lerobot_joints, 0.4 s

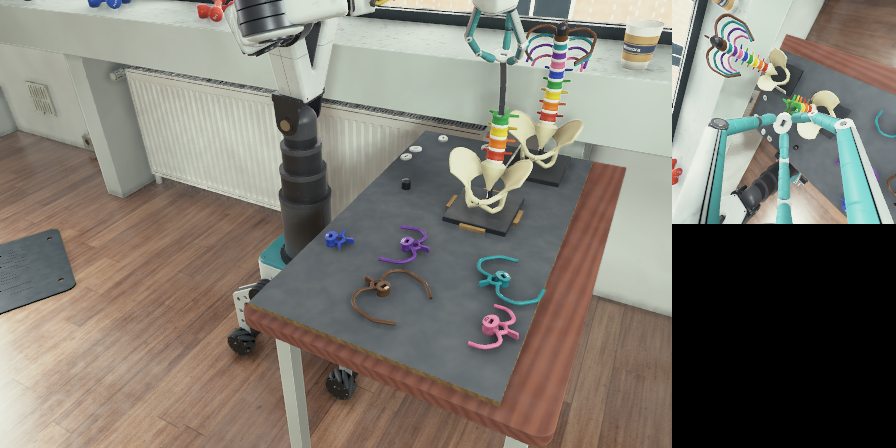R joints 121 50 -104 87 -46 77 -53, 565 -89 1134, 1 58 -82, -5 -82 -58, 27, tips 0 -20 200, 18 9 200, -17 10 199. Torso joints 286. Base. Camera 816 -1170 1451, -43 71 -55, 87 50 -4
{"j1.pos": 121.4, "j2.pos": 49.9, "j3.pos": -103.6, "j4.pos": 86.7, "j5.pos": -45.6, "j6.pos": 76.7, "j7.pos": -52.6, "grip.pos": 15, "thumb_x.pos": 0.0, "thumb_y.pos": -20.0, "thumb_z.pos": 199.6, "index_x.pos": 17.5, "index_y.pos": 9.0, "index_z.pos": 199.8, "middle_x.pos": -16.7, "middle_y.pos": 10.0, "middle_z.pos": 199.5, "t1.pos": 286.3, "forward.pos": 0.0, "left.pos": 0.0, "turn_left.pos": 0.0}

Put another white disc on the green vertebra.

{"j1.pos": 120.9, "j2.pos": 48.2, "j3.pos": -104.4, "j4.pos": 88.0, "j5.pos": -47.9, "j6.pos": 75.0, "j7.pos": -50.8, "grip.pos": 7, "thumb_x.pos": 0.0, "thumb_y.pos": -16.4, "thumb_z.pos": 198.7, "index_x.pos": 14.2, "index_y.pos": 6.6, "index_z.pos": 198.8, "middle_x.pos": -12.6, "middle_y.pos": 7.0, "middle_z.pos": 198.9, "t1.pos": 286.3, "forward.pos": 0.0, "left.pos": 0.1, "turn_left.pos": 0.0}
